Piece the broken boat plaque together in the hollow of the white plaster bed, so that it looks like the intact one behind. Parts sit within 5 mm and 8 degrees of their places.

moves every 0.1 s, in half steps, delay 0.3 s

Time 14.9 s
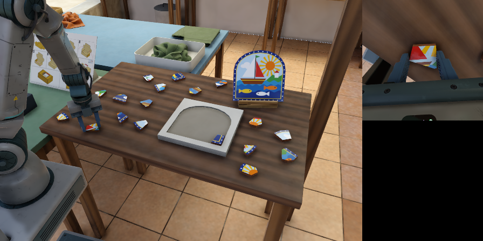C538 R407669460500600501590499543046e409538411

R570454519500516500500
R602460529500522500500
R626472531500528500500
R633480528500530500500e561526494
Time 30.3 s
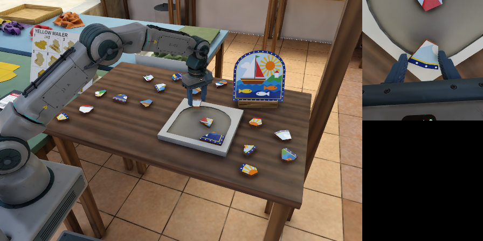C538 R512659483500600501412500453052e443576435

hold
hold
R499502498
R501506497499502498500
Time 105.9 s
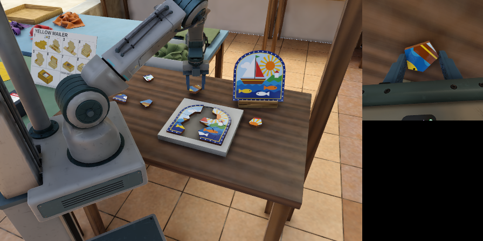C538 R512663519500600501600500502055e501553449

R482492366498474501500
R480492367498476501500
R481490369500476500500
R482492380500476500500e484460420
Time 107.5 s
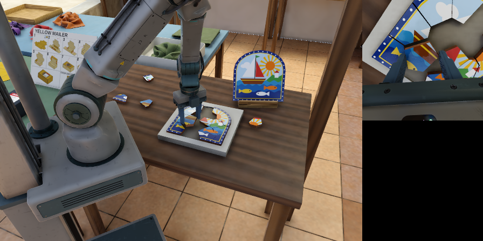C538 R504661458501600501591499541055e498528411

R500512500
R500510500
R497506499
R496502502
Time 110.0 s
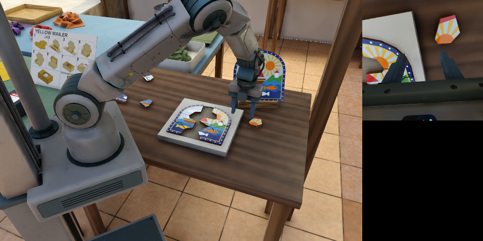C538 R559659461500600501583501444058e513547410

R512524500
R503508501
R500500500500500500500
R498500501
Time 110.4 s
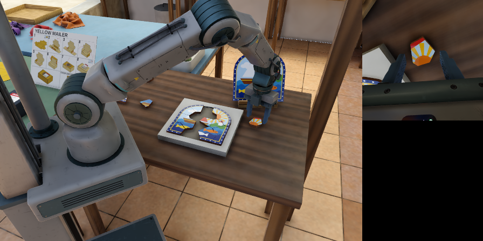C538 R568666462500600501572500431058e517555413

hold
R500504500
R499514498500502500500
R499518498
R498514501
R500508500500500500473
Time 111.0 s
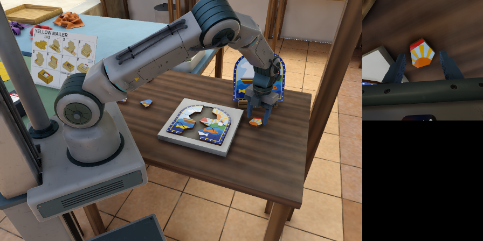C538 R568666462500600501572500431058e517555413

hold
hold
hold
R497490499500498500500
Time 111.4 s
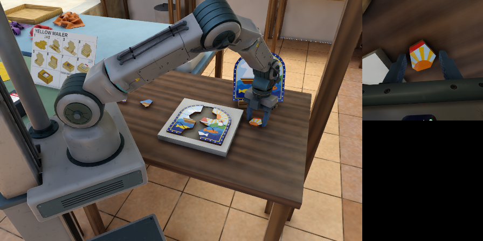C538 R568669462500600501572500430043e518556414

R491468500500490500500
R477450503500472500500
R455448509500444500500
R437462514500424500500
R428476514500412500500e484470475
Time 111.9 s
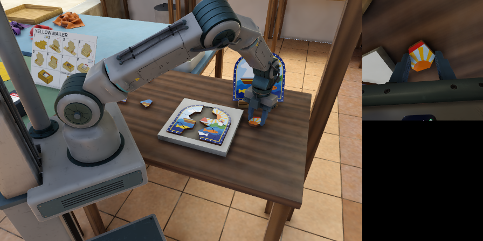C538 R567666462500600501574500432042e517555413

R426484515500410500500e488478474
R426488515500408500500
R426490515500408500500
R425490513500408500500
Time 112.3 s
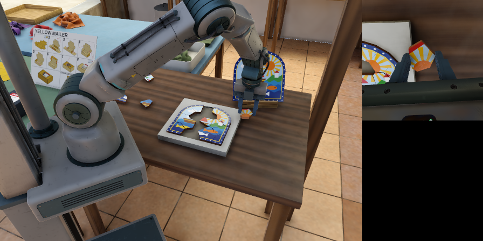C538 R554658464501600500598500482042e512545408

R425492513500408500500
R426492515500410500500e497494486
R432498514498416501500
R440508512498428501500
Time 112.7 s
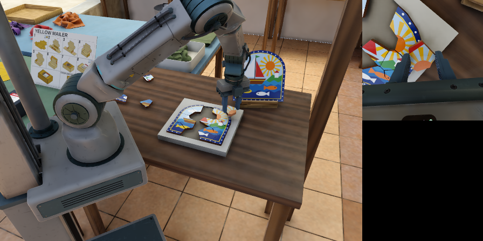C538 R541656467501600500593499537042e511542405

R456520508501446502500
R472528504501468502500
R488526500500486500500
R496514500500496500500
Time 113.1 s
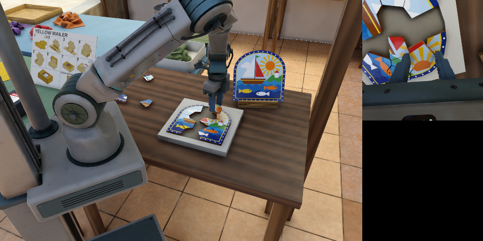C538 R526657470501600500552500585042e511542404

hold
hold
hold
R500502500
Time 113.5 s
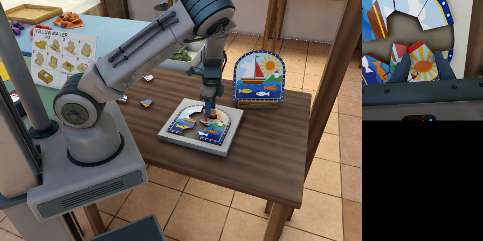C538 R524661470500600500543500590042e512544405

R500506500
R499512498
R500514500
R500512500
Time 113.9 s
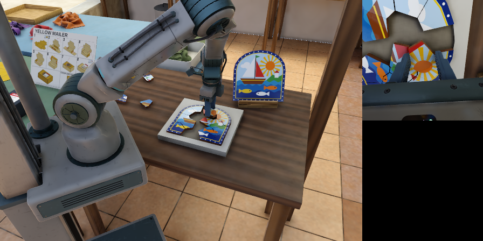C538 R524661470500600500543500590042e512544405

R502508499
R503506496
R504502495
hold
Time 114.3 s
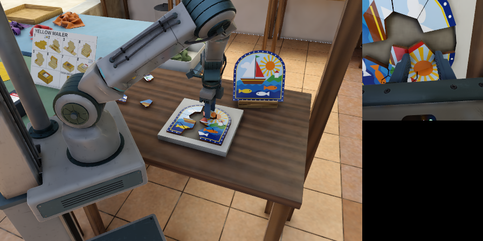C538 R524664470500600500543500590042e513546406

R502500499500500500510
R500500500500500500508
hold
hold
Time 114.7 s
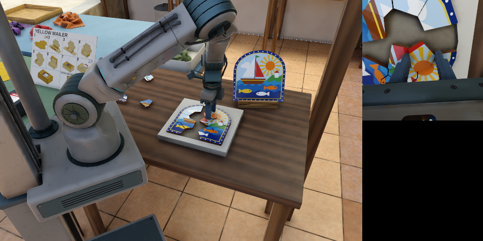C538 R524664469500600500543500590052e513546406

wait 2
R498482501
R491466505500502500510
R462460518500508500500
R428468535500514500500
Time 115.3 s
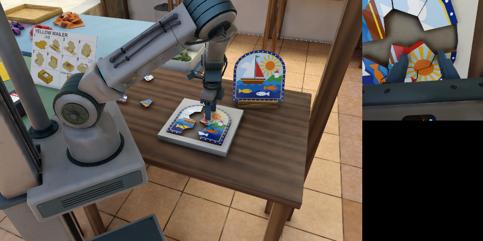C538 R524664469500600500543500590050e513546406

R401482549500518500500e468468554
R388494554500522500500e468476567
R384504554500524500500e468482579
R383506557500524500500
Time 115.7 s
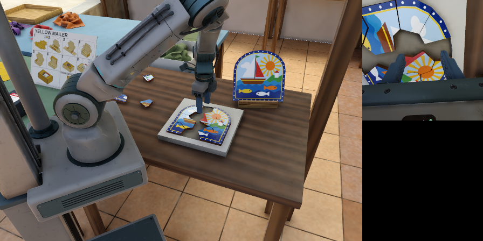C538 R512657475500600501551499586060e507538411

R383506557500522500500
R383506557501522502500
R385508556501524502500
R388510554500524500500
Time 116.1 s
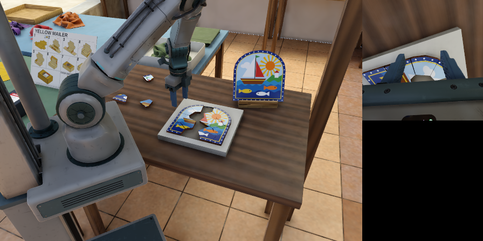C538 R488658487501600501564499577060e499535428

R401518549498520501500
R421526538498516501500e468522567
R452532524501510502500e484526550
R474532512e491522534
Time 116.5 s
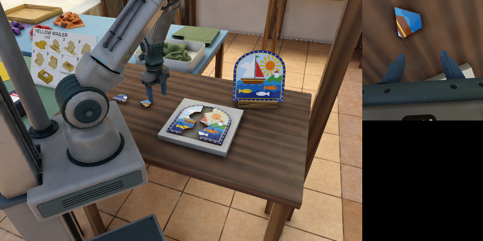C538 R466660498501600500575499566060e489535446

R490520503e496512518
R497510499500500500500e499506507
hold
hold
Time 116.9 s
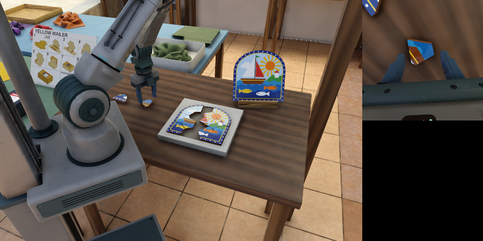C538 R459666501500600500578500562060e486539453

hold
R500508500
R499516498
R499518498
R500512500500500500473
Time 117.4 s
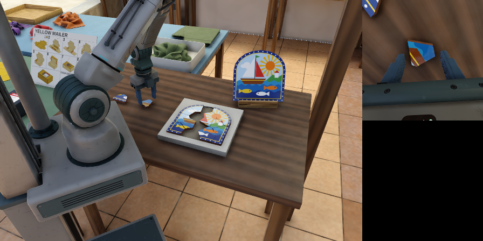C538 R459666501500600501578500562060e486539454

hold
hold
hold
R502498499500502500500
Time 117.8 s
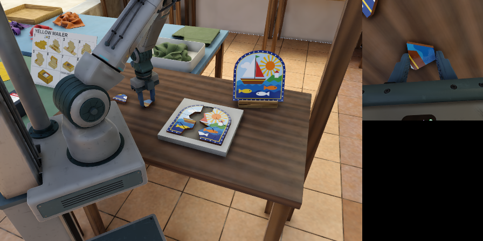C538 R458669501500600500578500562044e486541455

R506480494500510500500
R514458488500524500500
R530450472500550500500
R546458459500574500500
R556472452500590500500
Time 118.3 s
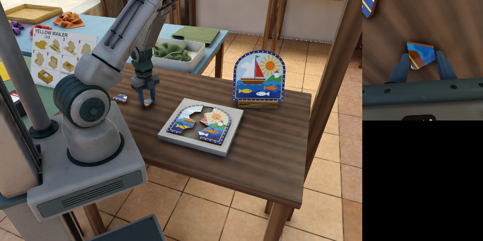C538 R459667501500600500581499559044e486540454

R556482449500596500500e490464456
R557490446498596501500
R558492448498596501500
R558492448500596500500
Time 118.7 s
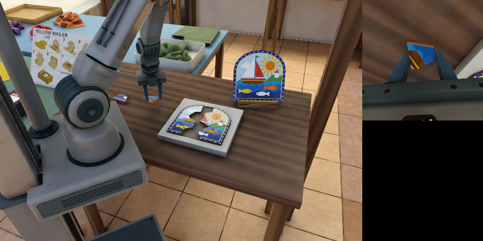C538 R470659491501600501600499501044e483528442

R556492449500596500500
R556494449500596500500
R558494448500596500500
R558494448499596498500
